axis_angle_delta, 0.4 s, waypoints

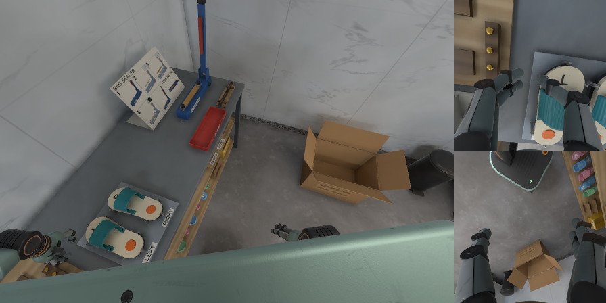R 164 -237 957, 6 0 -100, 85 53 5, 126, tips 0 -75 146, 12 74 147, -12 74 147. L 266 563 908, 7 16 -99, 93 -37 1, 24, tips 0 23 145, 12 -18 147, -12 -18 147. Base. Camera 119 -7 1679, 54 -7 -84, -13 -99 0

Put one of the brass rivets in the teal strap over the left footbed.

right position: 0.0 0.0 0.0; index: 0.0 0.0 0.0; middle: 0.0 0.0 0.0
left position: -8.7 0.9 -2.5; rotation: -0.88 0.42 0.22 8.5; gripper: 1.2; thumb: 0.0 -0.8 -0.2; index: 0.0 0.7 -0.2; middle: 0.0 0.6 -0.2
base: 0.0 0.0 0.0
